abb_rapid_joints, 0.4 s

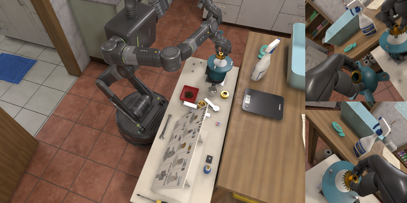R joints 101 -9 -90 73 67 -71 61, 488 210 1021, -2 0 -100, 90 44 -1, 16, tips 15 31 124, 24 62 125, 6 62 125, -10 43 56, -22 42 51. L joints 120 96 -95 134 75 -84 49, 348 391 1055, 0 0 -100, -98 -20 0, 26, tips 16 -24 124, 24 -65 125, 6 -66 125, -10 -43 56, -22 -42 51. Torso joints 284. Base. Camera 708 -831 1976, -33 46 -82, 85 53 -4
T_ROB_R: MoveAbsJ [101.0,-9.1,-90.0,72.7,67.4,-70.9,61.0], vmax, fine, tool0;
T_ROB_R: g_MoveTo 16.1;
T_ROB_R: Set_thumb [15.3,30.9,124.2];
T_ROB_R: Set_index [23.6,62.0,125.3];
T_ROB_R: Set_middle [5.8,62.0,125.4];
T_ROB_R: Set_ring [-10.0,42.9,55.8];
T_ROB_R: Set_little [-21.9,42.1,50.9];
T_ROB_L: MoveAbsJ [120.0,96.3,-94.8,134.2,75.5,-83.8,48.8], vmax, fine, tool0;
T_ROB_L: g_MoveTo 26.3;
T_ROB_L: Set_thumb [16.4,-24.1,124.5];
T_ROB_L: Set_index [24.3,-65.1,125.4];
T_ROB_L: Set_middle [5.9,-65.5,125.3];
T_ROB_L: Set_ring [-10.2,-43.2,55.8];
T_ROB_L: Set_little [-21.9,-41.9,50.7];
Set_torso [284.3];
Set_base [0.0,0.0,0.0];

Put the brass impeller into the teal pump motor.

T_ROB_R: MoveAbsJ [99.4,-10.9,-91.3,69.7,65.5,-69.6,61.1], vmax, fine, tool0;
T_ROB_R: g_MoveTo 1.1;
T_ROB_R: Set_thumb [15.6,47.0,119.1];
T_ROB_R: Set_index [22.3,54.7,123.0];
T_ROB_R: Set_middle [5.9,53.5,121.9];
T_ROB_R: Set_ring [-10.3,42.4,56.1];
T_ROB_R: Set_little [-21.4,41.5,51.1];
T_ROB_L: MoveAbsJ [120.2,96.1,-94.6,134.1,75.8,-84.1,48.8], vmax, fine, tool0;
T_ROB_L: g_MoveTo 11.5;
T_ROB_L: Set_thumb [18.8,-46.1,118.4];
T_ROB_L: Set_index [21.6,-53.0,121.6];
T_ROB_L: Set_middle [5.4,-56.2,121.7];
T_ROB_L: Set_ring [-10.3,-43.7,55.3];
T_ROB_L: Set_little [-21.4,-41.5,51.0];
